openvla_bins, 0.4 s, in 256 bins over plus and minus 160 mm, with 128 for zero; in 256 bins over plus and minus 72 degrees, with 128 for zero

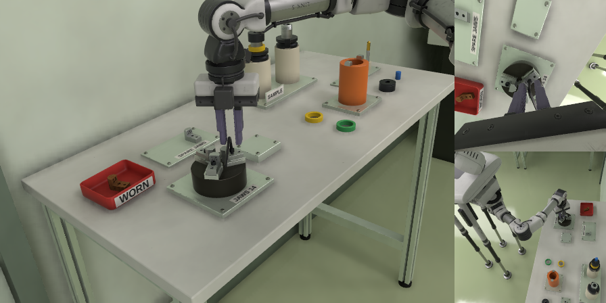R 7 -27 877, 7 87 49, 98 2 -18, 18. Base. Camera 503, -8 -87 -48

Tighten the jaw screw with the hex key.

133 116 114 128 128 128 1 128 128 128
